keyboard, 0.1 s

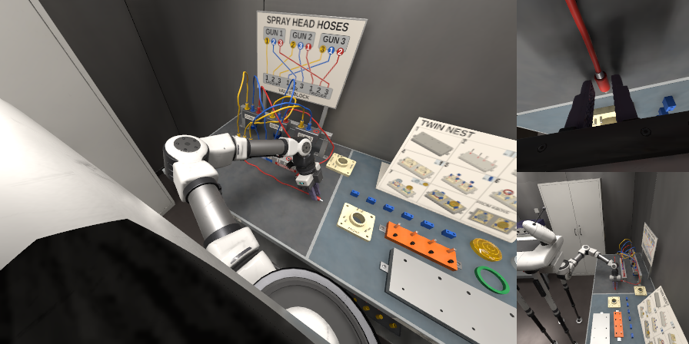R 228 572 390, 40 87 -29, 58 0 82, 22. Base. Camera 595, 0 75 67, 100 0 0

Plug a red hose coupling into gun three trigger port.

> f1
